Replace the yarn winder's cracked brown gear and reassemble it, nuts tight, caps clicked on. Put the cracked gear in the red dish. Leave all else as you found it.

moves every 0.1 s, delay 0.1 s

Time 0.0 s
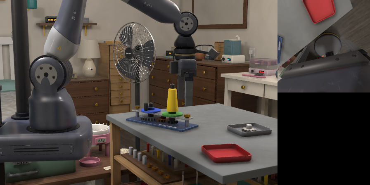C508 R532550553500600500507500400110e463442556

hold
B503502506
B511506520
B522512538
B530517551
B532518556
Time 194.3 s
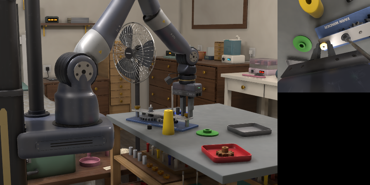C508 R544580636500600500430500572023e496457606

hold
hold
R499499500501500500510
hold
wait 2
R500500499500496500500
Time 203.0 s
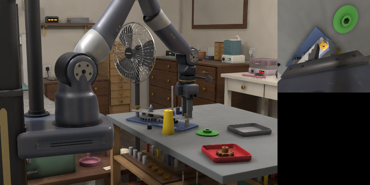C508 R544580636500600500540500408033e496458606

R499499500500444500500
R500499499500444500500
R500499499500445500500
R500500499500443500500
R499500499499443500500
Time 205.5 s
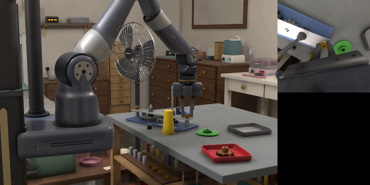C508 R544580636500600500599500484023e496458606

R498500498501556500500
R498500498501556500500
R498500498501555500500
R498500498501557500500
R498500499501556501500
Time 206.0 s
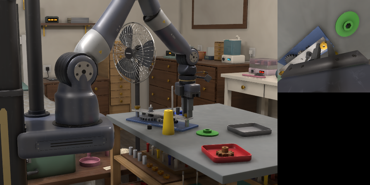C508 R544580636501600500535500406023e496458606

R498500499501556501500
R498500499501557500500
R498500499501556500500
R498500499501556500500
R498500499502556500500
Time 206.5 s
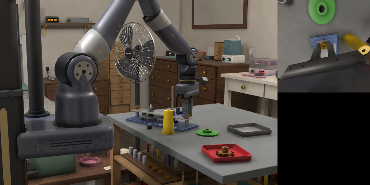C508 R544580636500600499436500424023e496458606

R498500499502556500500
R498500499501555500500
R498500500501556500500
R498500500501556500500
R499500500501556500500
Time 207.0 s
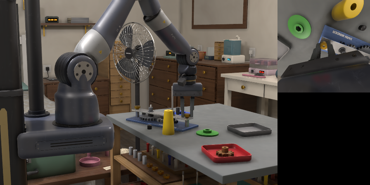C508 R544580636500600500402500519023e497458606

R499500500501552500500
R499500500501534499500
hold
hold
R499499499500500500500
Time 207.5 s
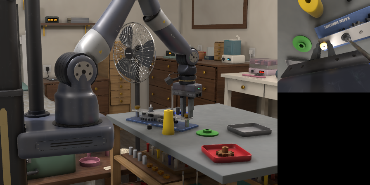C508 R544580636500600500430500572023e496458606

hold
hold
R499499499500499500510
hold
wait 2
R500500500500496500500
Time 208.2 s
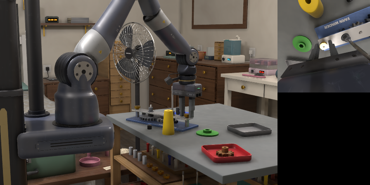C508 R544580636500600500430500571033e496458606

R500500500500477500500
R500499499500455500500
R499499499500445500500
R499499499500444500500
R500499499500444500500
